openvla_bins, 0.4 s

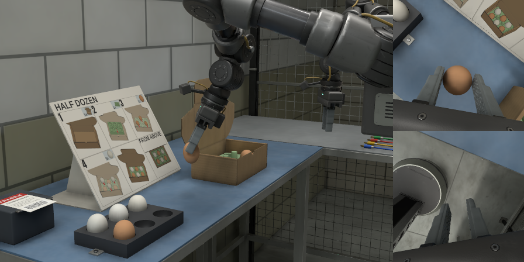R 426 -13 1681, -3 98 21, -7 -21 98, 25. L -15 40 1358, -44 88 19, 3 -20 98, 44. Base. Camera 1308, 0 -98 -20

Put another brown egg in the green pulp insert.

128 128 128 128 128 128 58 156 115 196 127 161 135 94 128 128 128
